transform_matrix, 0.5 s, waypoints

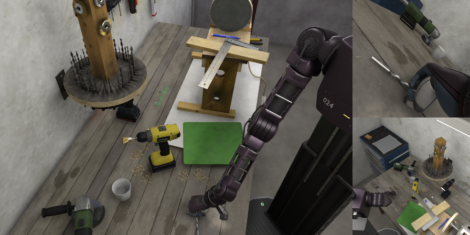R 479 -121 796, 1 0 -100, 87 -50 1, 0, tips 14 27 89, 16 43 90, 6 36 55, -8 34 51, -18 33 45. Camera 784 274 1875, -33 -61 -72, -88 48 0
matrix: 0.502 0.865 0.011 0.479 0.865 -0.502 0.001 -0.121 0.006 0.009 -1.000 0.796; gripper: 0.000; thumb: 0.014 0.027 0.089; index: 0.016 0.043 0.090; middle: 0.006 0.036 0.055; ring: -0.008 0.034 0.051; little: -0.018 0.033 0.045

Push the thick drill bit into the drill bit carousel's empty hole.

matrix: 0.503 0.864 0.005 0.477 0.864 -0.503 -0.001 -0.121 0.002 0.005 -1.000 0.816; thumb: 0.015 0.031 0.088; index: 0.017 0.038 0.089; middle: 0.006 0.037 0.053; ring: -0.008 0.035 0.048; little: -0.018 0.034 0.044
